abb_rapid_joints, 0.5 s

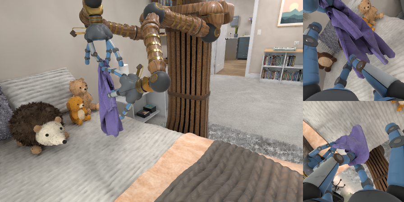R joints 26 103 -80 85 102 -101 -124, 729 -66 479, 0 0 -100, -100 -9 0, 0, tips 0 -7 179, 116 0 177, -6 12 180, -115 0 177. L joints -23 109 136 84 -71 -107 -54, 771 22 350, 2 -96 -29, -100 -2 -2, 0, tips 0 -4 177, 116 0 177, -8 -16 183, -129 0 171. Torso joints 370. Base. Camera 1304 660 618, -74 -56 -37, -59 81 -7
T_ROB_R: MoveAbsJ [26.4,102.9,-80.0,84.9,101.7,-100.9,-124.2], vmax, fine, tool0;
T_ROB_R: g_MoveTo 0.0;
T_ROB_R: Set_thumb [0.0,-7.1,179.4];
T_ROB_R: Set_index [116.0,-0.1,177.1];
T_ROB_R: Set_middle [-6.2,12.4,179.7];
T_ROB_R: Set_ring [-115.4,0.0,176.8];
T_ROB_L: MoveAbsJ [-23.1,108.5,135.7,84.5,-70.6,-107.1,-54.2], vmax, fine, tool0;
T_ROB_L: g_MoveTo 0.0;
T_ROB_L: Set_thumb [0.0,-3.8,177.2];
T_ROB_L: Set_index [115.6,0.0,177.3];
T_ROB_L: Set_middle [-7.9,-15.5,183.1];
T_ROB_L: Set_ring [-129.2,0.0,171.0];
Set_torso [369.7];
Set_base [0.0,0.0,0.0];

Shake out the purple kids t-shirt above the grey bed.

T_ROB_R: MoveAbsJ [26.4,102.9,-80.0,84.8,101.7,-100.9,-124.2], vmax, fine, tool0;
T_ROB_R: g_MoveTo 46.9;
T_ROB_R: Set_thumb [0.0,-34.2,178.6];
T_ROB_R: Set_index [142.5,-0.1,160.7];
T_ROB_R: Set_middle [0.5,35.6,178.8];
T_ROB_R: Set_ring [-144.8,0.0,158.1];
T_ROB_L: Set_thumb [0.0,-31.6,156.8];
T_ROB_L: Set_index [115.7,0.0,177.4];
T_ROB_L: Set_middle [-0.3,37.4,139.0];
T_ROB_L: Set_ring [-129.7,0.0,170.7];
